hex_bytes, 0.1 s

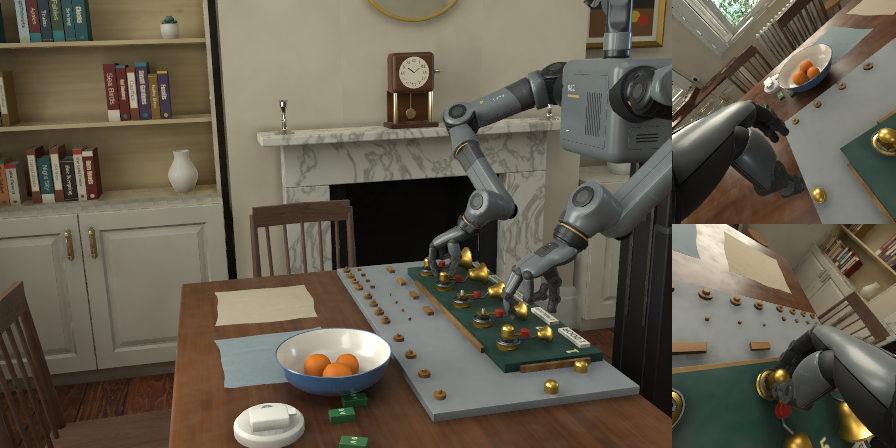R 274 570 1718, 0 100 0, -85 0 53, 17, tips 17 30 123, 25 64 125, 6 63 124, -14 43 56. L 357 472 1196, 0 100 0, 98 0 19, 63, tips 17 -7 124, 27 -86 125, 6 -87 125, -13 -40 67. Base. Camera 654, -1 24 97, 100 3 0

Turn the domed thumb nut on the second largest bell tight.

800800800800800800F937C675386080786982D8008508298008008008008008008008008006AB7FF7CC8007F9832800800838800800800800800800800
